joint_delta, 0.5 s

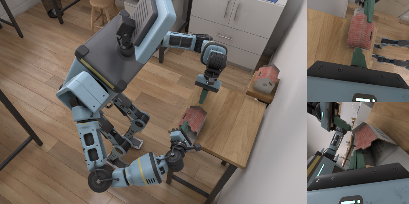R joints 78 40 -50 100 -48 59 -17, 481 -52 80, -18 98 -13, 58 0 -81, 1. L joints 109 35 -59 106 95 -88 -21, 501 76 127, 0 -49 -87, -100 0 0, 0. Torso joints 307. Base. Camera 629 -643 1006, -30 54 -79, 87 48 0

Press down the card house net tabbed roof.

R500500498500497500500499 L537401446453451463554501 B500500500
